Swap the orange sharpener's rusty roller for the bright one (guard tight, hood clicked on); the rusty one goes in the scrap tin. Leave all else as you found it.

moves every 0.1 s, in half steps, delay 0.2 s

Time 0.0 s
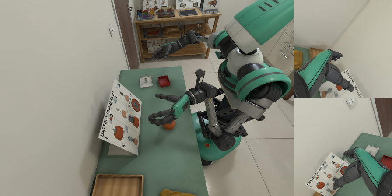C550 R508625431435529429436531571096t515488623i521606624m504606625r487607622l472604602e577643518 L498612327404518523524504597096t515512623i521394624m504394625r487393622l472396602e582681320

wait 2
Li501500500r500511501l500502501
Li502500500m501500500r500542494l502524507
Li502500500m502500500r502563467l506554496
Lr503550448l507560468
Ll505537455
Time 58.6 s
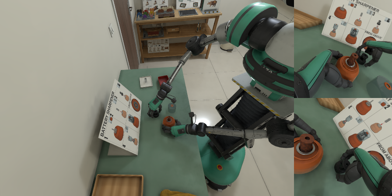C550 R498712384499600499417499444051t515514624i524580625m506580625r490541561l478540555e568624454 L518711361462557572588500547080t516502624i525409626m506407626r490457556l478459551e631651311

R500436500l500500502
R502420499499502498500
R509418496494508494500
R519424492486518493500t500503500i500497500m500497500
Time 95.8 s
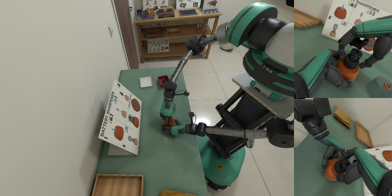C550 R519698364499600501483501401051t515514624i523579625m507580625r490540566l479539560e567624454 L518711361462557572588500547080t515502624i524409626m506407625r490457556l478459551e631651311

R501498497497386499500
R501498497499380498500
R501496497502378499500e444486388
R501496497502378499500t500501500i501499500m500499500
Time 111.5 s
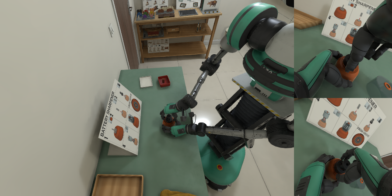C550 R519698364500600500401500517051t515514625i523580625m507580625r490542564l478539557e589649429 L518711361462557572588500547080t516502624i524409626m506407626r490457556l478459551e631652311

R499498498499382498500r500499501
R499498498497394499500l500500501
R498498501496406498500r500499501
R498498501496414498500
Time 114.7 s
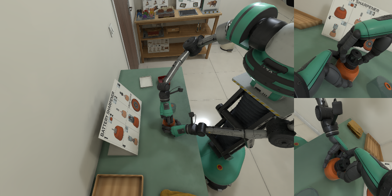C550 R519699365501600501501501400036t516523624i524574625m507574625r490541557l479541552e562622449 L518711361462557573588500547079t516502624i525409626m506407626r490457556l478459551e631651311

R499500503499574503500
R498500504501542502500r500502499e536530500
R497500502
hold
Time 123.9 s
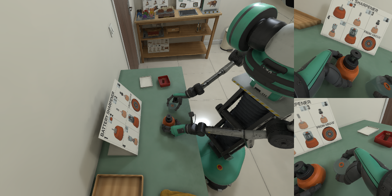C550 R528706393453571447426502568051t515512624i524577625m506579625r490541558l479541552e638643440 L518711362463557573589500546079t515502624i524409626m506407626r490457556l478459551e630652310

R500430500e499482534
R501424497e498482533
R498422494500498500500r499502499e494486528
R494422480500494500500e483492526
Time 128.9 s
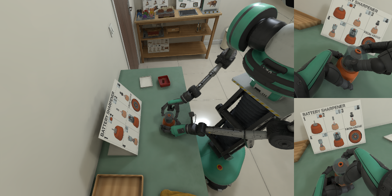C550 R519692366469571437411502546068t516505625i524588625m507588625r490539563l478539558e618648443 L519710361463557573589500546096t515509624i524397625m506397625r490460562l479461556e631652309

R517432532r500501501e503470548 L519438463r500500502
R514422529r500501501e501470545 L517428467
R513418523r500500501e499472539 L514424471
R511422519e496476534 L512426475
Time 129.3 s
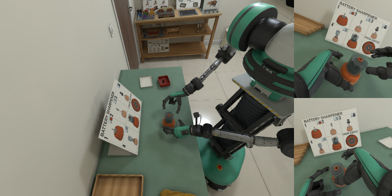C550 R523680372468571437411501546073t515502625i524590625m507590625r490540565l478540559e620643451 L522700354462557573589500546096t515512623i524394624m506394625r490460565l478461559e638653299

R508436516e495480525 L508440480
R505456511e495486518 L507460486
R502476506 L503478493
hold
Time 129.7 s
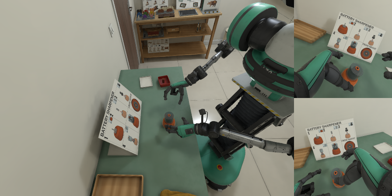C550 R525664377468571437411502546073t515502625i524590625m507590625r490540566l478540559e620637459 L525685348462557573589500546096t515512623i524394624m506394625r490460566l478461559e643652291

R500500500
hold
hold
hold
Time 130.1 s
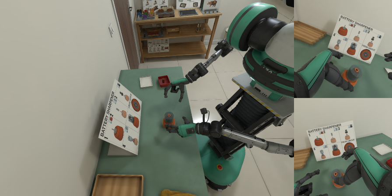C550 R525661378468571437411502546073t515502625i524590625m507590625r490540566l478540559e619636460 L525682347463557573589500546096t515512623i524394624m506394625r490460566l478461559e643651290

hold
hold
hold
hold
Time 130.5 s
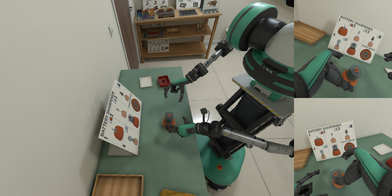C550 R525661378468571437411502546073t515502625i524590625m507590625r490540566l478540559e619636460 L525682347463557573589500546096t515512623i524394624m506394625r490460566l478461559e643651290

hold
hold
hold
hold
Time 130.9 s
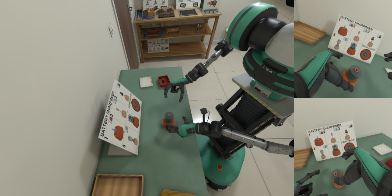C550 R525661378468571437411502546073t515502625i524590625m507590625r490540566l478540559e619636460 L525682347463557573589500546096t515512623i524394624m506394625r490460566l478461559e643651290

done
